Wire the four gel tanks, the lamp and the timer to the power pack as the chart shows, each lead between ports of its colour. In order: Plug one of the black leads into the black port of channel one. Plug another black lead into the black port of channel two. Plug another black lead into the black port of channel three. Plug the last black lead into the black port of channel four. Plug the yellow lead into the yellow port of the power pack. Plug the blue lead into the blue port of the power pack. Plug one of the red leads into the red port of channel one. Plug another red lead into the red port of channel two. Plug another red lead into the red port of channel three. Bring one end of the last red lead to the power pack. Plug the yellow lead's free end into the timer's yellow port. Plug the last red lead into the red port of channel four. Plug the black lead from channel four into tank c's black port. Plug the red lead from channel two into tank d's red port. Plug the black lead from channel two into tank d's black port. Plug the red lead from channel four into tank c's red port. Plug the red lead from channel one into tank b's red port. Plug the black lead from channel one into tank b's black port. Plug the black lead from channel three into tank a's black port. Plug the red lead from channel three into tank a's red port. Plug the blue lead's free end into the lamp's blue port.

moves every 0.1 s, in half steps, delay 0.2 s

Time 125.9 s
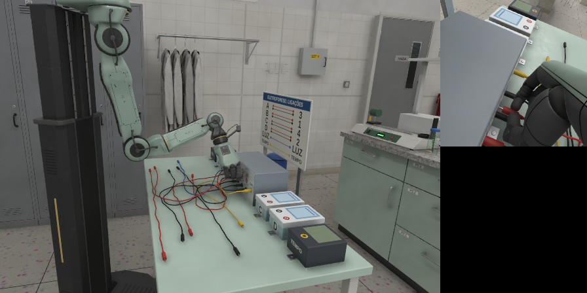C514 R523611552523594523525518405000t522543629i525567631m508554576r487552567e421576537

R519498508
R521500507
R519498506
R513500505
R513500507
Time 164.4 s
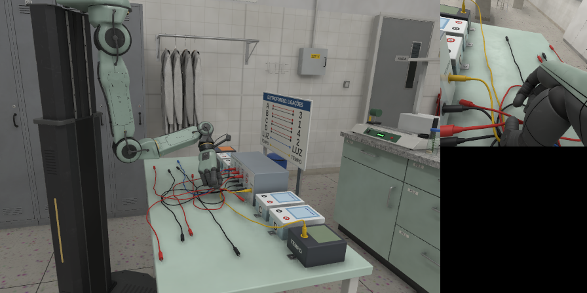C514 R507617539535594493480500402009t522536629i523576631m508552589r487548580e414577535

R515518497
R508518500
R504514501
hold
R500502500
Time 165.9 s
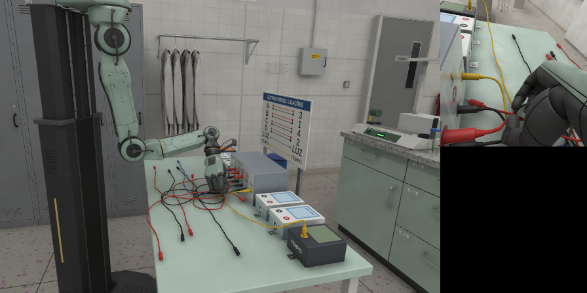C514 R512622538535593493480500402001t522540629i525569631m508552589r487548580e417576536

Rt500504500i501495499
Rt500504500i501495499
Rt500505500i501496499
Ri500497499
Rt500501499i500499499
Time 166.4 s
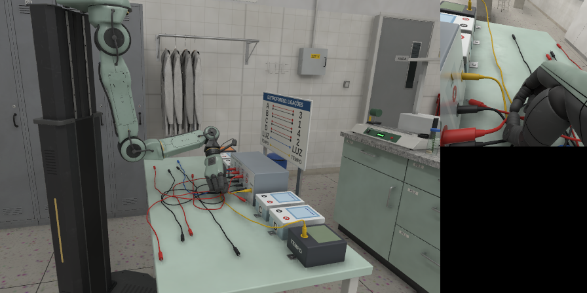C514 R512622538535593493480500402000t522545629i526561631m508552589r487548580e417576536

Rt500503498i500496498m500500499r500500499
Rt501504497i501495497m500500496r500500496
hold
Rm500500496r500500496
Rm500500496r500500497
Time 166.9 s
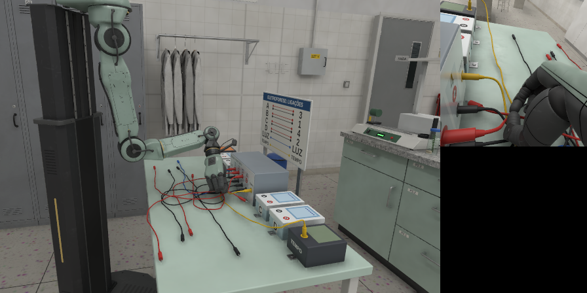C514 R512622538535593493480500402000t522545629i525561631m508552587r487549577e417576536

Rm500500496r500500497
Rm500500496r500500497
Rt500505498m500500496r500501497
Rr500501497
Rm500501498r500501498
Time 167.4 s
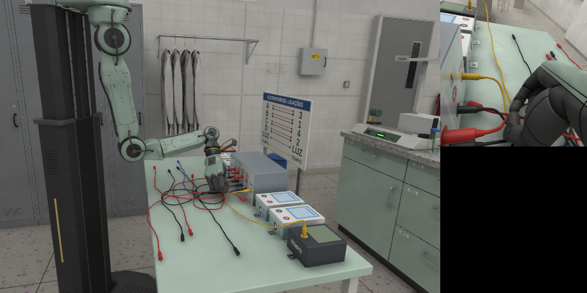C514 R512622538535593493480500402000t522545629i525561631m508552581r487549572e417576536

Rr500501498
hold
hold
hold
hold
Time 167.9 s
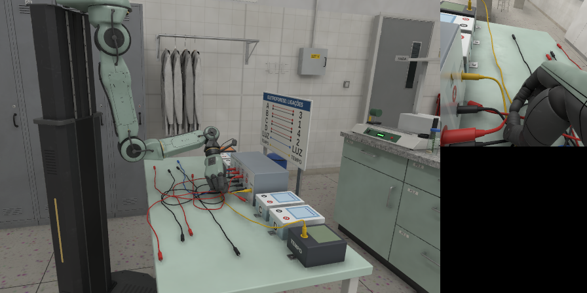C514 R512622538535593493480500402000t522545629i525561631m508553578r487550569e417576536

hold
hold
hold
hold
hold
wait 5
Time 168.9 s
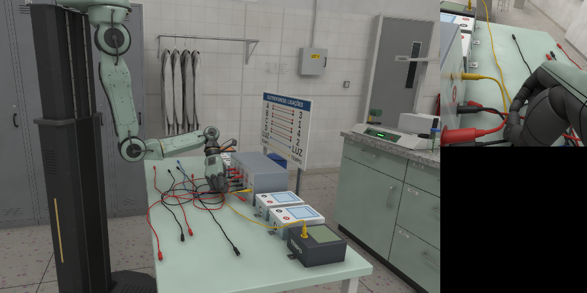C514 R512622538535593493480500402000t522545629i525561631m508553578r487550569e417576536

hold
hold
hold
R500494500e498494500
R500482500e498482500
R500468500e500468500
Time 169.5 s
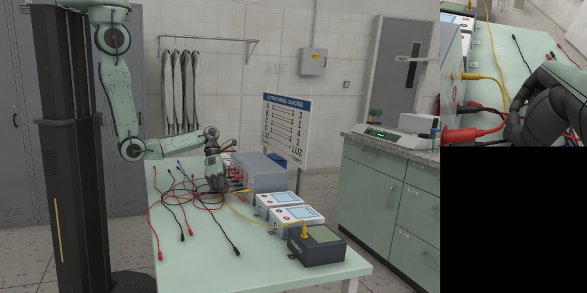C514 R512622538535594493480500402000t522545629i525561631m508553578r487550569e417576536

R500454500e500460500
R500448500e500458500
R500452500e500458500
R500460500e500458500
R500460500e500458500
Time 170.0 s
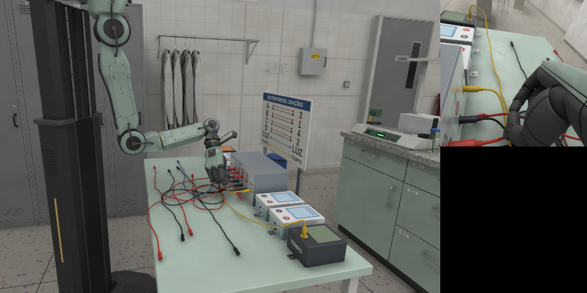C514 R512610538535593493480500402000t522545629i525561631m508553578r487550569e417565536

R500458500e500460500
R500460500e500460500
R500462500e500460500
R500460500e500460500
R500464500e498460500
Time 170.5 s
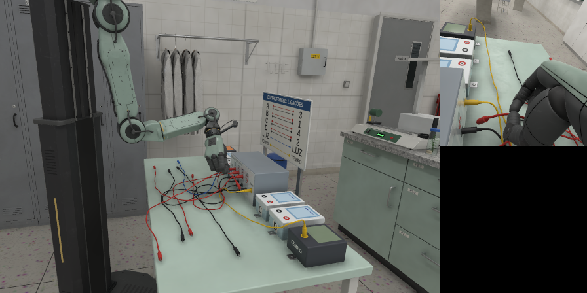C514 R512599538535594493480500402000t522545629i525561631m508553578r487550569e417554536

R500474500e498460500
R500488500e498476500
hold
hold
hold
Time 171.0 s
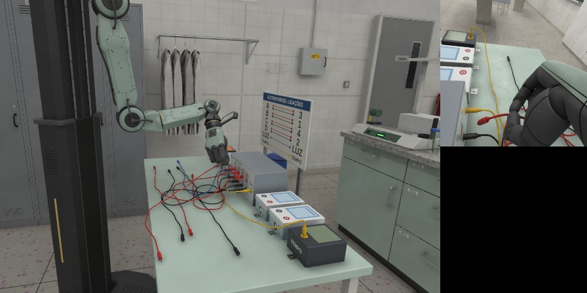C514 R512592538535594493480500402000t522545629i525561631m508553578r487550569e417546536

hold
R473500502t500504498i501496497r500500501
R441502507t500500499i500503499m500500502r500499504
R416504509500498502500t500494499i499511499m500499509r500498508
R403508510t500491500i498514500m500500507r500498509
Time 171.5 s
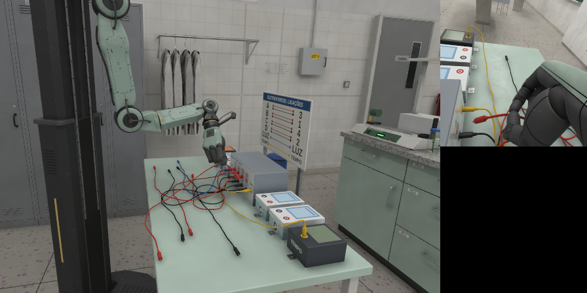C514 R506593539535594493480500402000t523545629i525562631m508553578r487550570e412547534

R397522509499496504500m500500507
R400538505501496506500m500500505r500500503
R413562502502496509500
R426582501502496509500
R438584500502496509500
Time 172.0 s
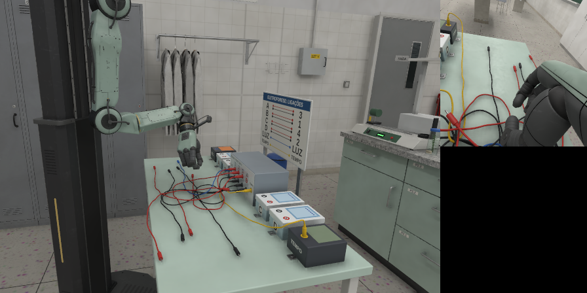C514 R479601541532595494484499401008t523537629i524576631m508552589r487548579e395546522

R447576500504496509500
R457562500504496507500
R467548499
R482526500501498502500
hold
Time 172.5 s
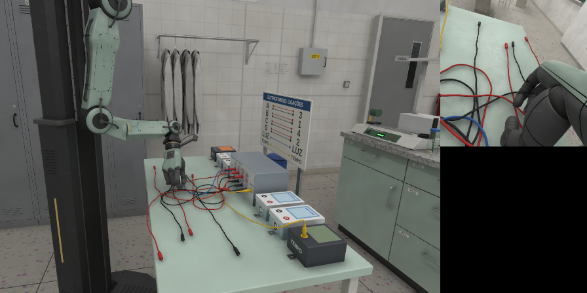C514 R465621541527596496487500401008t523537629i524576631m508552590r487548579e390545516

R500500500
hold
R500498500500502500500
R504494501500508498500
R507488504501514496500
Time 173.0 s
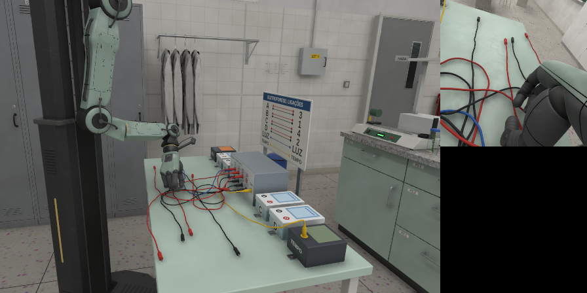C514 R464622541526596496487500401008t523537629i524576631m508552590r487548579e390545515

R509482504501522494500
R509478506500526492500
R511474507498530489500
R517470506498530489500
R544472506499524494500
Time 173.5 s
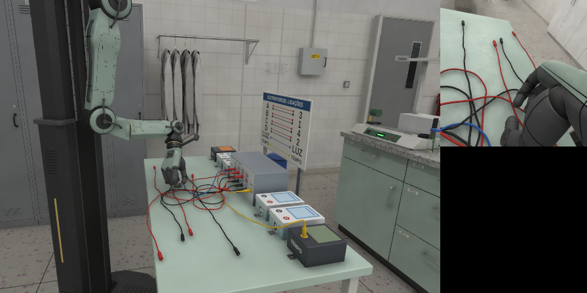C514 R467616542532594491466502406009t523537629i524576631m508552590r487548579e394546520

R571474511499514498500
R586482510496508501500
R590490511
R586494510
R574498509498500501500
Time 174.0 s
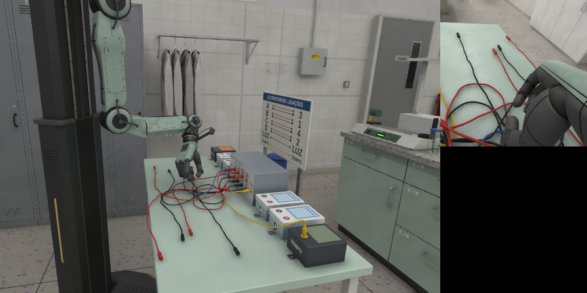C514 R486610544532593485454502411009t523537629i524576631m508553590r487548579e408547533

R560498506
R547498503498500500500
R524498502
hold
hold
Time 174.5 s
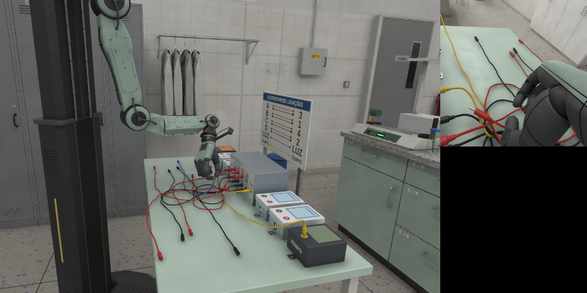C514 R501610545531594483453500412009t523537629i524576631m508553590r487548579e421545540

hold
R509506498
R517514496500502498500
R522518493499504498500
R523520489497504495500
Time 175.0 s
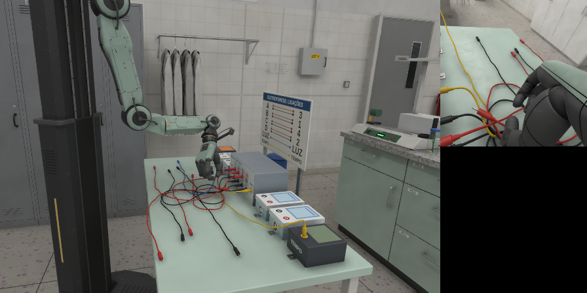C514 R503611545532593483453500412009t523537629i524576631m508553590r487548579e422545541

R528522486
R528526484499504496500
R524526487
R516526491499502498500
R509524496
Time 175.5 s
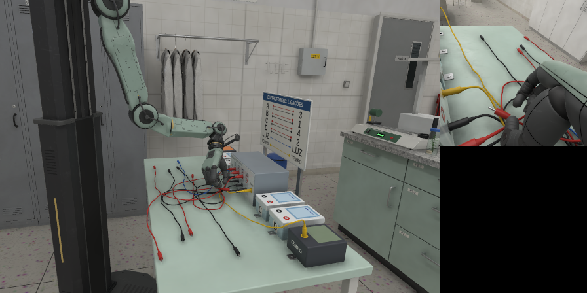C514 R510618541534592480450500414009t523537629i524576631m508553590r487548579e429544543

R504520499
R500512498
hold
Rt499500501
hold
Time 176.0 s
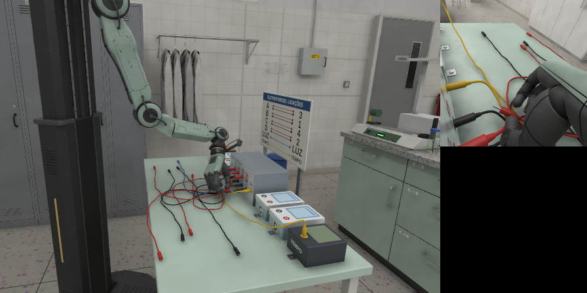C514 R511622540535591480449500414009t523537628i524576631m508553590r487548579e431543544

hold
hold
hold
R500506498507500497500t499501500
R501508496514500493500
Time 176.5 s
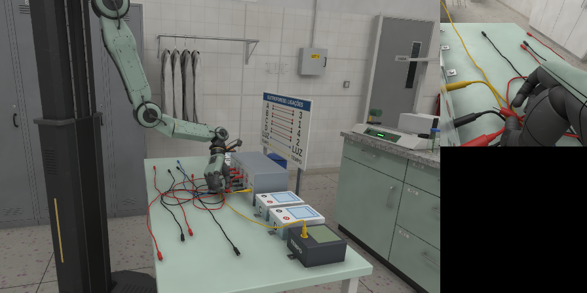C514 R511622540535591480449500414009t522536629i524576631m508553590r487548579e431543544

R499508496519500490500
R501506496521500489500
R501504496519500488500t500500499
R500502498515500489500
R500500500510500494500
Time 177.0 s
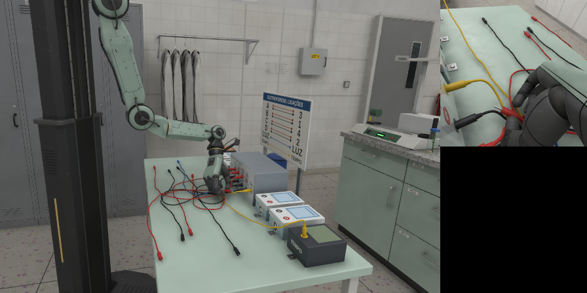C514 R512623540543590494450518415009t522536629i524576631m508553590r487548579e425545540

Rt500501500
R502500500
hold
Rt500500501
hold
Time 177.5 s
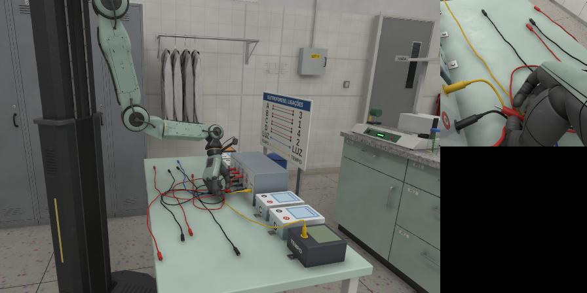C514 R512623541546589499451525416008t522537628i524576631m508553590r487548579e421546537

Rt500502501i500496500
Rt501504500i501495500
Ri501495500
Ri501495500
Rt500502500i500495500
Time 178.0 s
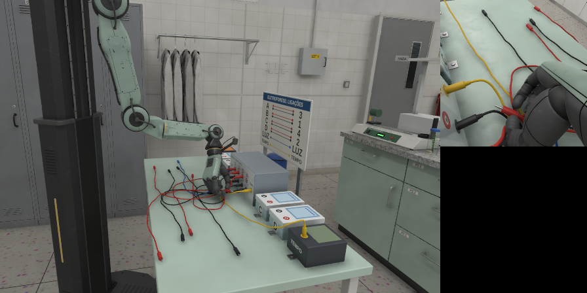C514 R512623541546589499451525416004t522539629i524571631m508553590r487548579e421546537

Rt500503500i500495500
Rt500504500i501495500
Rt500501499i500498499
Rt501504498i501496498m500500498r500500498
Rt501505498i501495497m500499496r500500496
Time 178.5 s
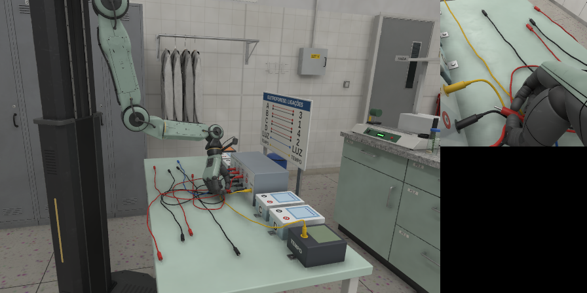C514 R512623541546589499451525416000t522540629i525566632m508553590r487548579e421546537

hold
Rm500500496r500500496
Rm500500496r500500497
Rm500500496r500500497
Rm500500496r500501497
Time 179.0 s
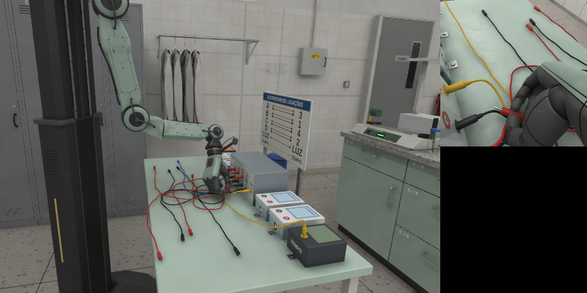C514 R512623541546589499451525416000t522540629i525565631m508552584r487548574e421546537

R500492498t501509496i501493496
R499474498t501514494i502488493m500501498r500501498
R495454495500496500500t502517492i503485491m500501498r500501498
R494434488498490501500i503484490m500501497
R497420485498480501500t502517491r500501498
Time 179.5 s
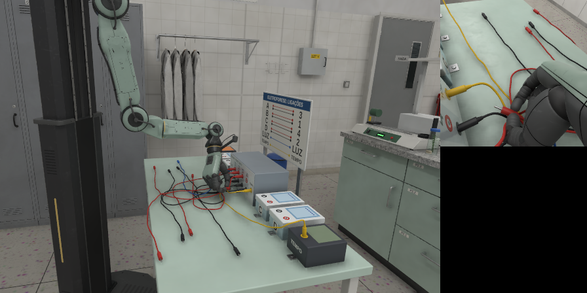C514 R512617540546589500452525416000t522542629i525565631m508553579r487550570e419546536

R504418482497468503500m500501498r500501498
R510434482497458505500
R513464487497452505500
R514488491495450505500
R514502495494450507500
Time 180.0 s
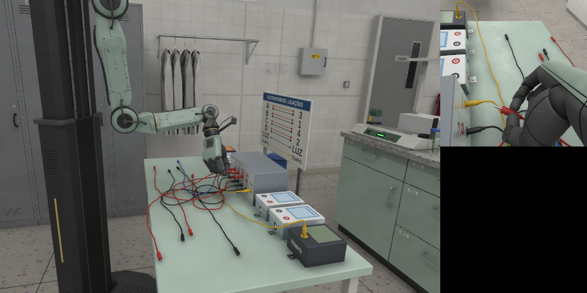C514 R513599536540591512481521404000t523542629i526565631m508554576r487551568e410547532

R513520497496452507500
R512540501496454507500
R518548504497464505500
R527542508499482504500
R527528508500494500500
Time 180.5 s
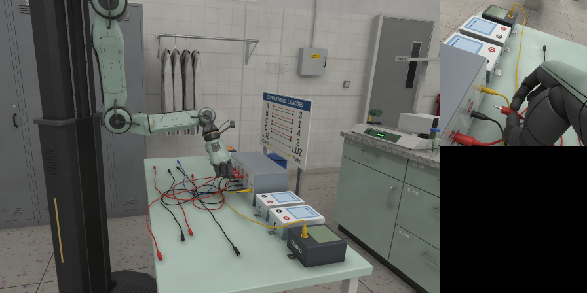C514 R516607536525594523522518404000t523542629i526565631m508554576r487551568e407547531

R513512505
hold
R500498500500500500500
hold
hold
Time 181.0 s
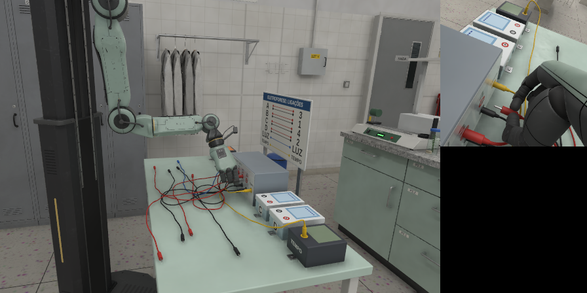C514 R520610538524594524525518405000t523542629i526565631m508554576r487551568e411547532

R500502500
hold
hold
hold
R512506503499498504500
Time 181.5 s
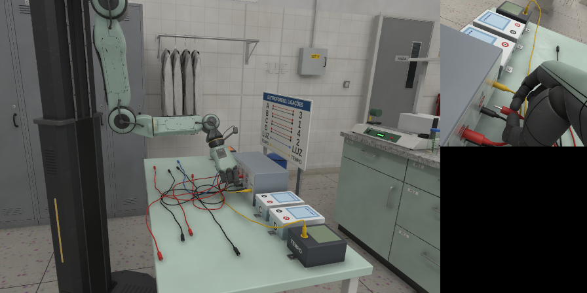C514 R520610538524594524525518405000t523542629i526565631m508554576r487551568e411547532

R522510503496498509500
R522506503
R518500504
R511498505
R507498504
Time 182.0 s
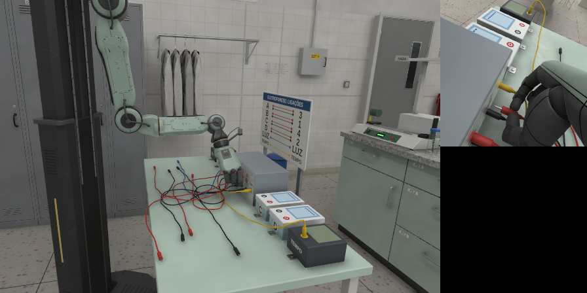C514 R523612538520595522525517405000t523542629i526565631m508554576r487551568e416546533

R508500502
R510500502
R507498504
R507498504
hold
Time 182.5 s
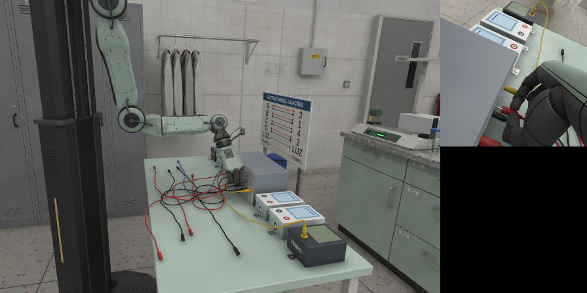C514 R526612539520595522525517405000t522542629i526565631m508554576r487551568e419546534

hold
hold
R509498504
R513496507
R517496508
R517498508
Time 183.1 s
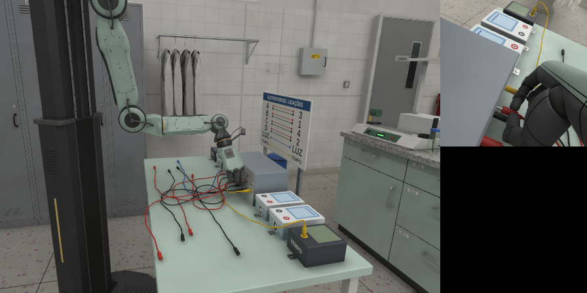C514 R527611539520595522525517405000t522542629i526565631m508554576r487551568e421546534

R518496510
R520496511
R521498509
R519496508
R513498507500498500500
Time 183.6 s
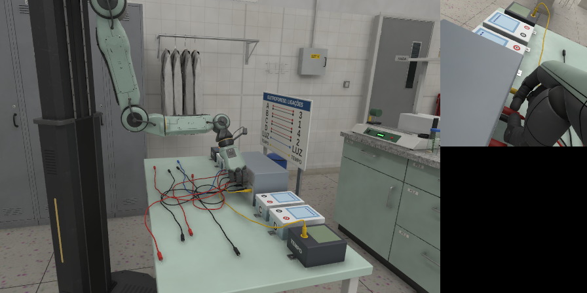C514 R528611540520595522524517404000t520543628i526565631m508554576r487551568e423545535

R514498509
R515498508
R515500508
R509500504
R505498503
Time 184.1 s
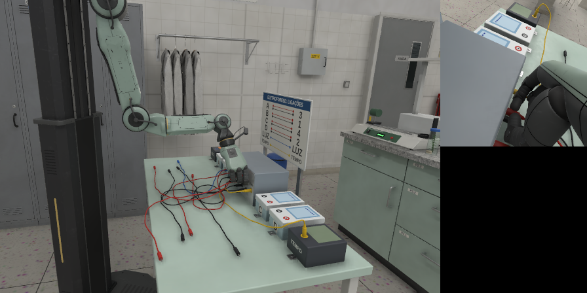C514 R529611540520595522524517405000t520543628i526565631m508554576r487551568e423545535

R503498503
Rt505516492m500500499r500501500
hold
R505500503
R505500503t504512494i502487492
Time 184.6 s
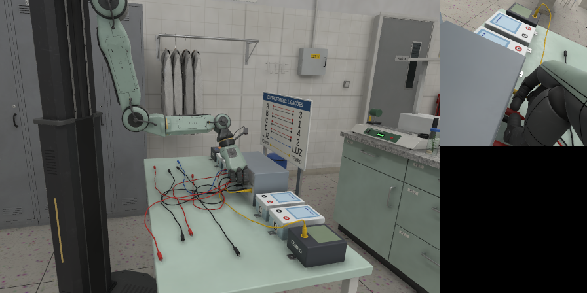C514 R529611540520595522525517405000t521543629i526565631m508554576r487551568e423546535

R503500503t501504498i500495498
R500500502t500499500i501500500
Ri501501500
R498498500t500499500i501501500
R495482497t500499500i501501500
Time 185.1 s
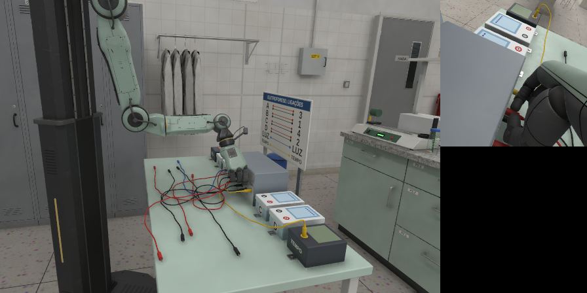C514 R529611540520595522525517405000t521541629i525566632m508554576r487552568e422546535

R488462489t500497500i500503500
R477446474500504500500t500494500i499508499m500499504r500498503
R469438456498512500500t501494500i498509499m500498508r500497507
R473440430496528499500t501497500i498506499m500498509r500497508
R479450407492540498500t501500500m499500508r500499507
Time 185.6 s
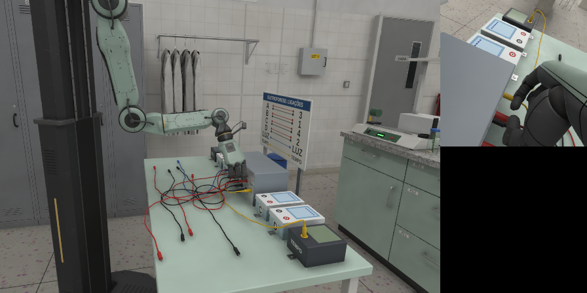C514 R525602536521595522523517404007t521537629i525572631m508553578r487551569e417546533

R486456394490548498500t501502500m499500506r500500505
R489458391490550498500
R489456391490550498500m500500502r500500502
R484458392488552497500
R484458392488552497500
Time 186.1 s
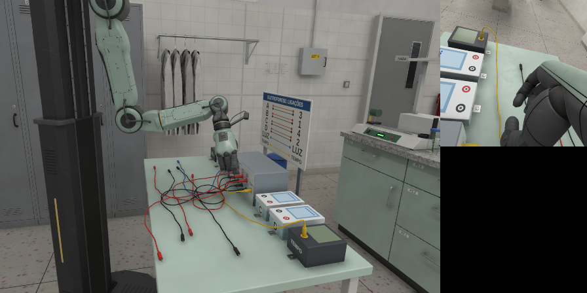C514 R520588509529596505484510402009t522537629i524577631m508552589r487549579e421546531

R484458392488552497500
R486458392489552495500
R486458392489550495500
R485458398489548495500
R484460408489544495500
